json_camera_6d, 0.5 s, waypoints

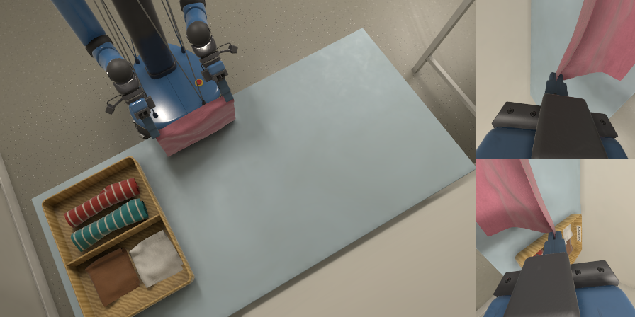R -274 -82 1197, 40 84 36, 27 27 -93, 2. L -34 -207 1228, 41 84 36, -26 -27 93, 2. Base. Camera 1318, -4 -31 -95
{"right": {"position": [-0.274, -0.082, 1.197], "rotation": [0.876, -0.469, 0.114, 0.265, 0.271, -0.925], "gripper": 0.002}, "left": {"position": [-0.034, -0.207, 1.228], "rotation": [-0.874, 0.473, -0.111, -0.265, -0.271, 0.925], "gripper": 0.002}, "base": [0.000, 0.000, 0.000]}

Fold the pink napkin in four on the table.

{"right": {"position": [-0.241, -0.019, 1.228], "rotation": [0.877, -0.468, 0.108, 0.242, 0.237, -0.941], "gripper": 0.000}, "left": {"position": [-0.002, -0.144, 1.259], "rotation": [-0.874, 0.473, -0.112, -0.248, -0.235, 0.940], "gripper": 0.002}, "base": [0.001, 0.000, 0.000]}
